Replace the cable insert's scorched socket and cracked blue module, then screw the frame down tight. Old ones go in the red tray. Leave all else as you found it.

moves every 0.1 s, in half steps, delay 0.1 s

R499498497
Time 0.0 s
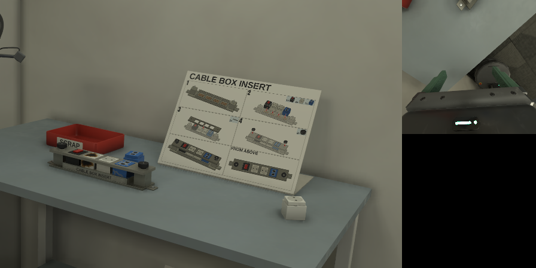C514 R363584610500600500539500408110e308529536

B502499500
B508497500
B516494500
B525490500
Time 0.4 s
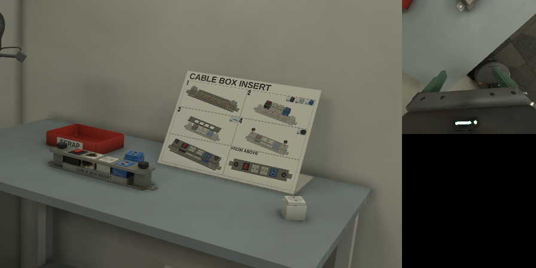C514 R365584610500600500539500408110e309529536

B533487500
B540485499
B546482499
B552480499
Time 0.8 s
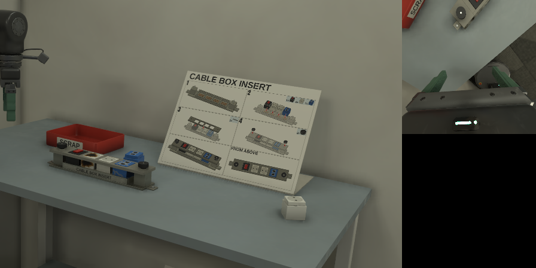C514 R381584610500600500538500408110e323529536

B557478500
B560477500
B563475499
B566474499
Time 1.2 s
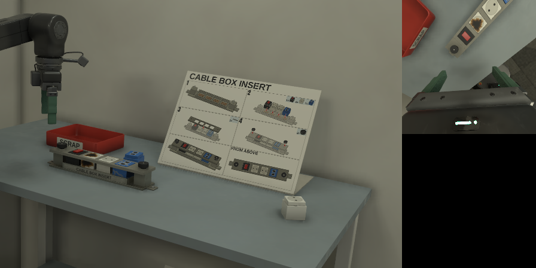C514 R408584611500600500538500408110e349529537

B567474499
B566475499
B565475499
B563476500
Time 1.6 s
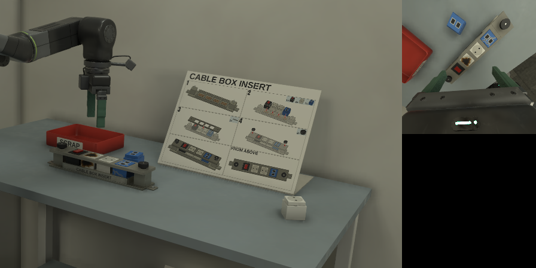C514 R439584612500600500538500408110e379529538

B560477500
B556478499
B551480499
B545483500
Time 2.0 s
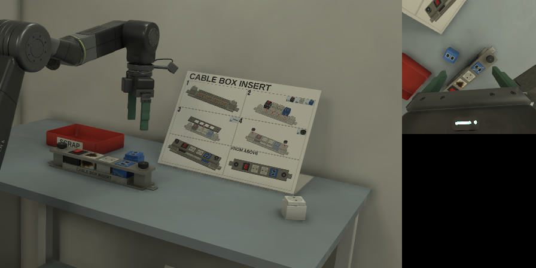C514 R466584613500600500538500407110e407529539

B538485500
B531488500
B523491499
B515494500
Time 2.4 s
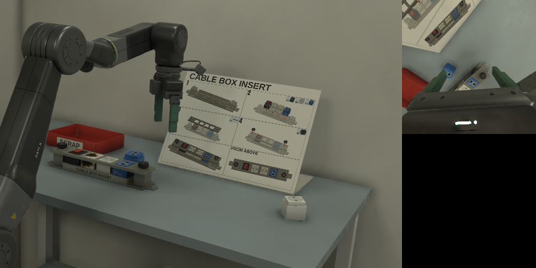C514 R483584613500600500538500407110e425529539

hold
hold
hold
hold
